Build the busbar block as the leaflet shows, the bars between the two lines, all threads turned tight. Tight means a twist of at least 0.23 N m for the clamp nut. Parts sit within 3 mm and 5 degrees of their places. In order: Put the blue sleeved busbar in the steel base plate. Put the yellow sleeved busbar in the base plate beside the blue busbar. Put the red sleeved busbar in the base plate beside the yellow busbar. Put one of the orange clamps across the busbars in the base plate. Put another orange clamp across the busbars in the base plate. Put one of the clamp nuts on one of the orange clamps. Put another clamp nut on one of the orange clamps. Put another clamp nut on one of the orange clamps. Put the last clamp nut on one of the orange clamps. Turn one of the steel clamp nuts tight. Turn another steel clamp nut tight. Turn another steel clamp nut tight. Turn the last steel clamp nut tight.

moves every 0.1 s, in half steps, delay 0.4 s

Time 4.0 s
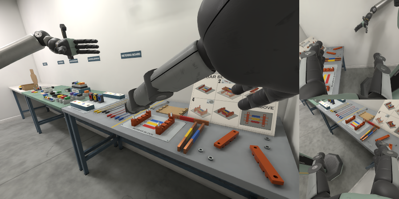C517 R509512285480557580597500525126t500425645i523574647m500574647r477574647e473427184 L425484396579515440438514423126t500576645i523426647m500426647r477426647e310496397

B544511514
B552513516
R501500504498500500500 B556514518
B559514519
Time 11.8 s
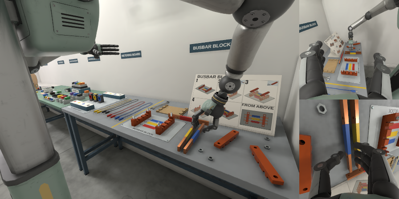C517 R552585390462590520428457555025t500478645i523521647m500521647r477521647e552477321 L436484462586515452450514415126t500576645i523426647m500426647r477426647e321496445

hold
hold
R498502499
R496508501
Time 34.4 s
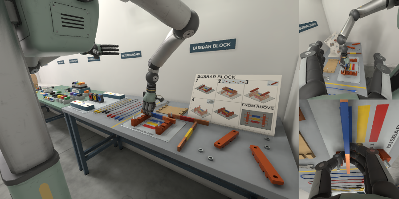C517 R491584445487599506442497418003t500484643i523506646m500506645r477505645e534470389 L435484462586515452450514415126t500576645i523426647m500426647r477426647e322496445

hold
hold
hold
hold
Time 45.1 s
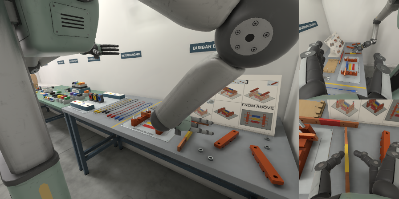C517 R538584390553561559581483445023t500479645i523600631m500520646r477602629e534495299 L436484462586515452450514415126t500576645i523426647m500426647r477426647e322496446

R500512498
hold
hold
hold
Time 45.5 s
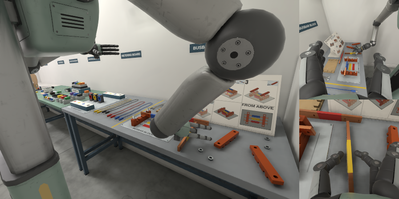C517 R537591390553561559581483445026t500477644i523600631m500521646r477602629e531499300 L436484462586515452450514415126t500576645i523426647m500426647r477426647e322496446

Rt500502500i500502498m500497500
Rt500504500m500496500
Rm500496500
Rt500504500i500503497m500496500
Rt500504500m500496500
Rt500504500m500496500
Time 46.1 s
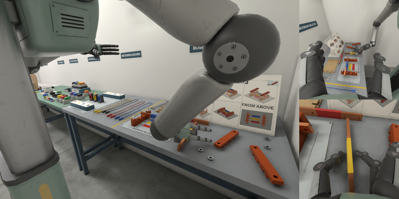C517 R537592390553561559581483445025t500478644i523600632m500520646r477602629e531499301 L436484462586515452450514415126t500576645i523426647m500426647r477426647e322496446

Rt500504500m500496500
Rt500504500m500496500
Rt500504500m500496500
Rt500504500m500495500
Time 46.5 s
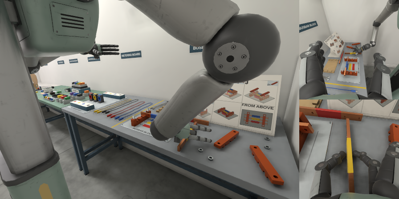C517 R537592390553561559581483445016t500482644i523599632m500515646r477602629e531499301 L436484462586515452450514415126t500576645i523426647m500426647r477426647e322496446

Rt500504501m500501500
Rt500507497i500503497m500487494r500499501
Rt500522488i500500499m500465478r500497503
Rt500534475i500497502m500450456r500494505
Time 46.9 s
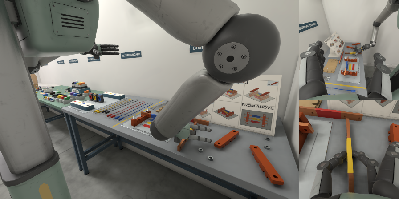C517 R537592390553561559581483445008t500486645i523599632m500512647r477602629e531499301 L436484462586515452450514415126t500576645i523426647m500426647r477426647e322496446

Rt500536472i500495504m500448450r500493506
Rt500536472i500496503m500448450r500493505
Rt500535474i500497502r500494505
Ri500498501r500493505
Rr500493504
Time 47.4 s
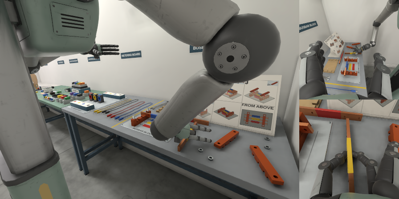C517 R537593390553561559581483444003t500490644i523595636m500510646r477599633e531499301 L436484462586515452450514415126t500576645i523426647m500426647r477426647e322496446

hold
R498484499i500503498r500496503
R496462501502496500500i500503498r500494503
R490436509502490500500
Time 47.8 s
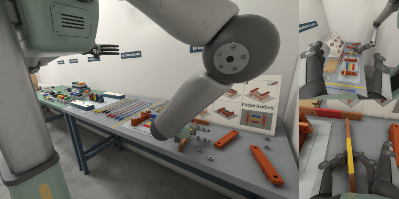C517 R537593390553561559581483444002t500490643i523587641m500510646r477591638e531499301 L436484462586515452450514415126t500576645i523426647m500426647r477426647e322496446

R480418517500478500500r500499501e535444483
R467412526500466500500r500498501e537434485
R461426534500458500500e534434486
R456444539502452500500r500501499
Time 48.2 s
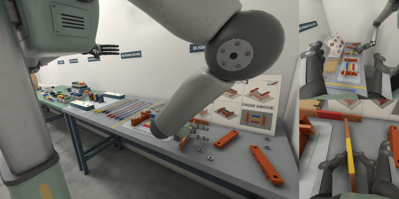C517 R537588391552561560583483446002t500490643i523585642m500510646r477584643e533495298 L436484462586515452450514415126t500576645i523426647m500426647r477426647e322496446

R455456542502450500500r500500499
R454468540500452500500r500499500
R457474541500452500500
R455480542500452502500r500496502
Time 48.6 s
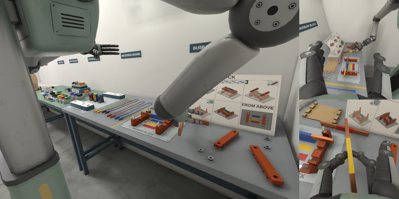C517 R528570399531561573595483474002t500490643i523585642m500510646r477581644e541482295 L436484462586515452450514415126t500576645i523426647m500426647r477426647e322496445

R459486541500454500500
R459490541500452500500
R457496541498452500500
R457502543498452500500
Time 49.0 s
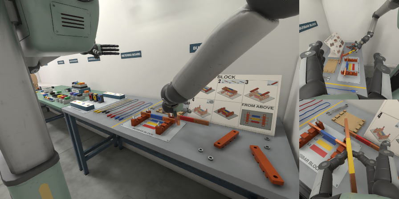C517 R518565409503561580598484509002t500490643i523585642m500510646r477581644e544476297 L436484462586515452450514415126t500576645i523426647m500426647r477426647e322496445

R456508546500452502500e516520564
R457518543500452502500
R457528543500454500500
R464540538500462500500
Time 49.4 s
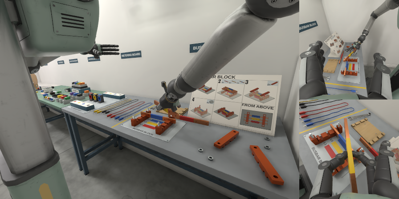C517 R509565417478561576591484539002t500490643i523585642m500510646r477578645e547478304 L436484462586515452450514415126t500576645i523426647m500426647r477426647e322496445

R474552527500472500500
R484548512500484498500
R492530502
R500510498
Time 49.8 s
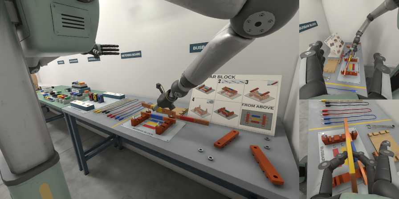C517 R498572427450560563570485570002t500490643i523585642m500510646r477578645e549484321 L436484462586515452450514415126t500576645i523426647m500426647r477426647e322496445

R501500496500500500500
hold
R500496498
hold
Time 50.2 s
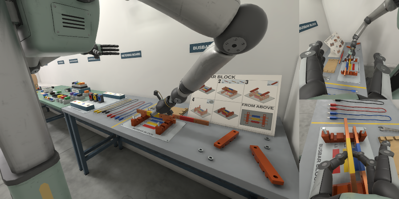C517 R496580429446561559564484575002t500490643i523585642m500510646r477578645e547489327 L436484462586515452450514415126t500576645i523426647m500426647r477426647e321496445

hold
hold
hold
hold
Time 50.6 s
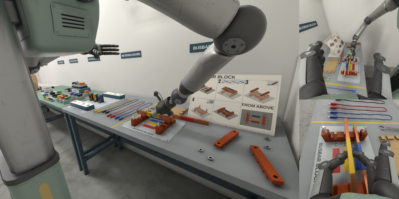C517 R496580429446561558564485575002t500490643i523585642m500510646r477578645e547489327 L436484462586515452450514415126t500576645i523426647m500426647r477426647e322496445

hold
hold
R499498496
R497502495
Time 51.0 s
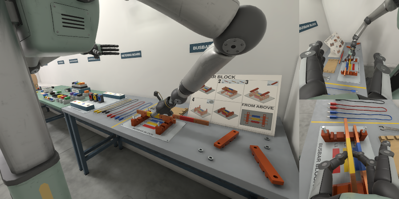C517 R496580429446561558564485575002t500490643i523585642m500510646r477578645e547489327 L436484462586515452450514415126t500576645i523426647m500426647r477426647e322496445

R497506495500502500500
R495506495
R495506495
R497506495
R499508496
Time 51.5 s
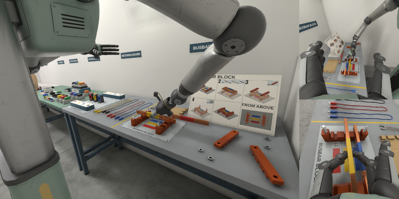C517 R496581429446561559564485575002t500490643i523586642m500510646r477578645e546490327 L436484462586515452450514415126t500576645i523426647m500426647r477426647e322496445

R500508498
R500508498
R500506498
R499508496
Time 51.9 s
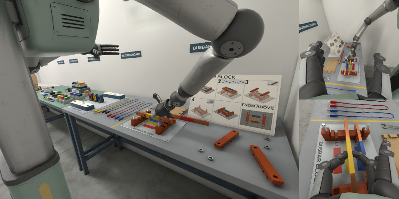C517 R495584428447561559565485575002t500490643i523586642m500510646r477578645e546491327 L436484462586515452450514415126t500576645i523426647m500426647r477426647e322496445

R499512494
R497510495
R497506495
R499502494
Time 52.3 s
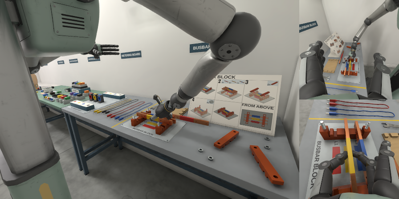C517 R495586428447561559565484575002t500490643i523586642m500510646r477578645e545492328 L436484462586515452450514415126t500576645i523426647m500426647r477426647e322496445

hold
hold
hold
R500496498500500500500
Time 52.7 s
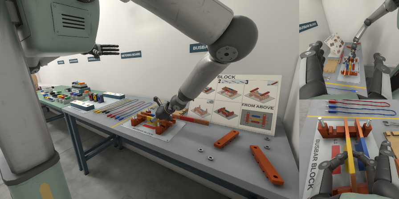C517 R495587428447561559565484575002t500490643i523586642m500510646r477578645e544493329 L436484462586515452450514415126t500576645i523426647m500426647r477426647e321496445

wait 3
R500498498t500526484i500502499m500457468
R497500497t500508497i500501500m500485494
R497502495t500499500m500500501
Ri500499500
Rm500500499
Rt500499500
Rt500497500i500504498m500500498r500502499
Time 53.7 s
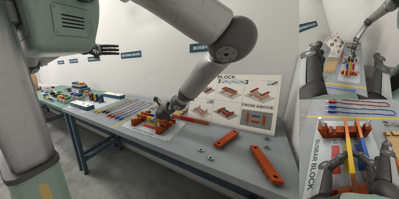C517 R495587428447560559565484574006t500489643i523586642m500513647r477578645e544493329 L436484462586515452450514415126t500576645i523426647m500426647r477426647e322496445

Rt500496500
Rt500498500
hold
hold
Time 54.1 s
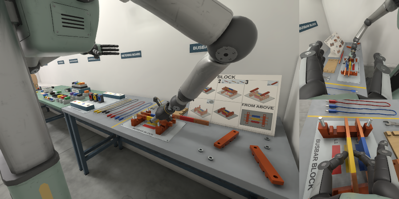C517 R495588428447561559565484575009t500488643i523581645m500515647r477578645e544493329 L436484462586515452450514415126t500576645i523426647m500426647r477426647e322496445

Rm500498499
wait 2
R500496498m500498499
R500490498
R500482498m500497499
R499464496
R499446496
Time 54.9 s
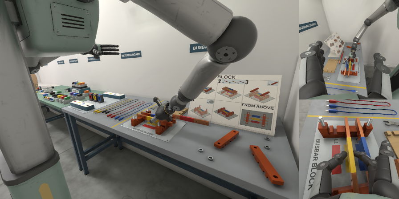C517 R495588428447561559565484575011t500486643i523585643m500515646r477580644e544493329 L436484462586515452450514415126t500576645i523426647m500426647r477426647e322496445

R499442496i500504498m500499500r500503499
R500450498t500498501i500510493m500502501r500512493
R500470500t500497501i500508495r500514492
Ri500512491m500503501r500513491
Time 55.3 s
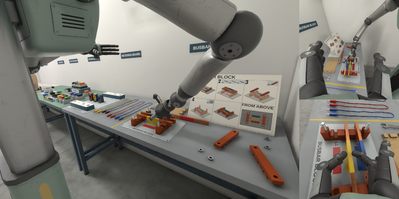C517 R495579428447561559565484574009t500486643i523585642m500513645r477580644e546490326 L436484462586515452450514415126t500576645i523426647m500426647r477426647e322496445

Ri500510492r500512491
Rt500498501r500509493
Ri500504496r500507494
Ri500502498r500504497
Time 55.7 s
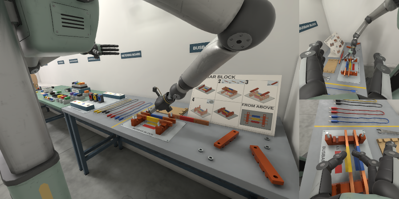C517 R495574428447561559565484574013t500484644i523594636m500515646r477593637e548487324 L436484462586515452450514415126t500576645i523426647m500426647r477426647e322496445

Rt500496502i500499500m500504502r500499500
Rt500481505i500493505m500519505r500492506
Rt500463505i500482512m500535504r500481513
Rt500449500i500477514m500549500r500477514
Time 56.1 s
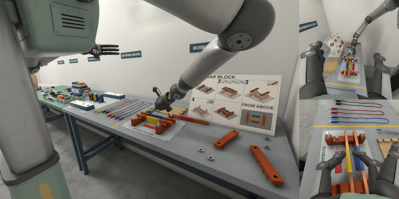C517 R495574428447561559565484575015t500483645i523601631m500516646r477601630e548487324 L436484462586515452450514415126t500576645i523426647m500426647r477426647e322496445

Rt500458497i500479512m500539497r500479512
Rt500471495m500528495
Rt500484495r500494503
hold
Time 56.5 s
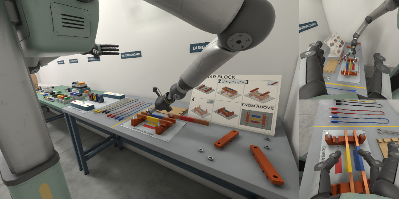C517 R495574428447561559565484575073t500455651i523587640m500546652r477587640e548487324 L436484462586515452450514415126t500576645i523426647m500426647r477426647e322496445

Rt500496498m500502499r500499500
R506494499498502499500t500501499i500496500m500497500r500496500
R515488501495502495500t500505500i500492500m500493500r500492500
R521484501494500491500t500509500i500490500m500490500r500490500
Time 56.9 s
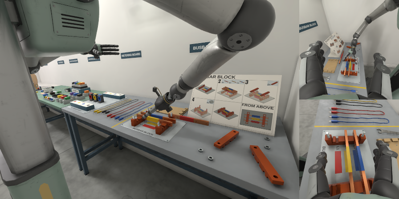C517 R495574428447561559565484575126t500427646i523574647m500573647r477575647e548487324 L436484462586515452450514415126t500576645i523426647m500426647r477426647e322496445

R523482501494500491500t500511499i500490499m500489499r500489499
R527484502492500492500t500509499i500490499m500490499r500489499
R530484503491502488500t500507500i500489500m500490500r500489500
R534484504488502486500t500506500i500489500m500490500r500489500
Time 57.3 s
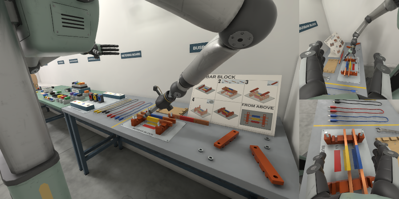C517 R498572428449564557565484575118t500431646i523567647m500567647r477567647e549485324 L436484462586515452450514415126t500576645i523426647m500426647r477426647e322496445

R538486505488502486500t500506500i500489500m500489500r500489500e513476521
R543488506488500484500t500507500i500488500m500488500r500488500
R542488504486500485500t500508499i500488500m500488500r500488500
R542488504486502483500t500509499i500488500m500488500r500488500
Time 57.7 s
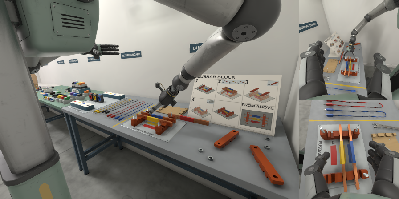C517 R505569429456572553564484575097t500440645i523554647m500554647r477554647e551481325 L436484462586515452450514415126t500576645i523426647m500426647r477426647e322496445

R544490504486502483500t500509500i500488500m500488500r500488500
R544492504486502483500t500510500i500488500m500488500r500488500
R545492506486502483500t500510500i500488500m500488500r500488500
R543496506486502485500t500510500i500488500m500488500r500488500
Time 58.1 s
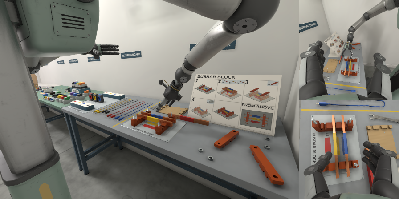C517 R516567431466583545563484576072t500449645i523539647m500539647r477538647e553476330 L436484462586515452450514415126t500576645i523426647m500426647r477426647e322497445

R543500506484502485500t500510500i500489500m500489500r500489500
R542502504484502483500t500511500i500495500m500495500r500495500
R544502504486502483500t500512500i500496500m500496500r500496500
R542504504486500485500t500512500
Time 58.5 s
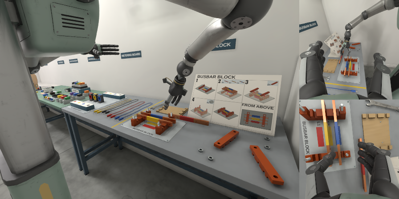C517 R525566432476590537562485577051t500458645i523527647m500527647r477527647e554473337 L436484462586515452450514415126t500576645i523426647m500426647r477426647e322497445

R538510505486500485500t500512500i500498500m500498500
R538516503486502485500t500505498i500496499m500496499r500496499
R536518504488502486500t500517494i500490497m500489497r500490497
R532520505489502488500t500502500i500499500m500499500r500501500
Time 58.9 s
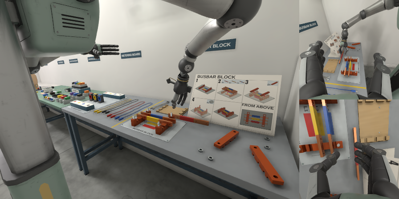C517 R535567433487596527561486578033t500470645i523521647m500521647r477520647e554472345 L436484462586515452450514415126t500576645i523426647m500426647r477426647e322497445

R529522501491502488500t500503500i500499500m500499500r500500501
R521522501494500491500t500497503i500505502m500505502r500505502
R513522501495500495500m500504501e492502525
R508524500497500497500t500499501r500502500
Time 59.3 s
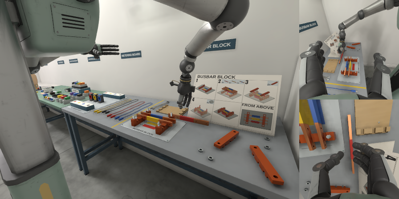C517 R543572434497598518561488579014t500482642i523514645m500514645r477514645e552472354 L436484462586515452450514415126t500576645i523426647m500426647r477426647e322497445

R508524500499500496500
R505522497i500501500
R501516498
R500510498
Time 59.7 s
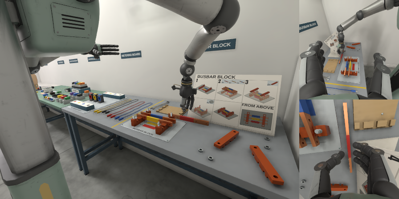C517 R547577435502599514560488579022t500479645i523519647m500519647r477519647e551473358 L436484462586515452450514415126t500576645i523426647m500426647r477426647e321497445

hold
hold
hold
hold
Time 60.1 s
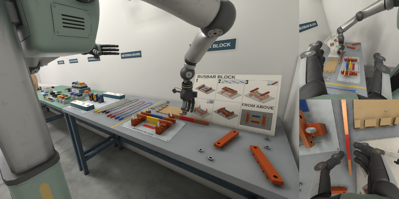C517 R547581435503599513560488579023t500479645i523519647m500520647r477519647e550475360 L436484462586515452450514415126t500576645i523426647m500426647r477426647e321497445

R501512496498500500500t500498500i500502500m500502500r500502500
R501528496
R500536498
R500536500
R501532498
R500524498
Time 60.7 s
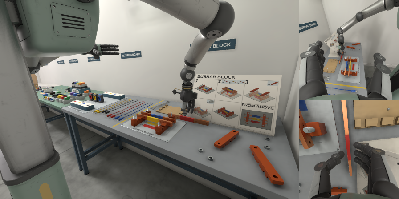C517 R548584435503599512560489579025t500478645i523521647m500521647r477521647e549476361 L436484462586515452450514415126t500576645i523426647m500426647r477426647e321497445

hold
R499502496
hold
hold
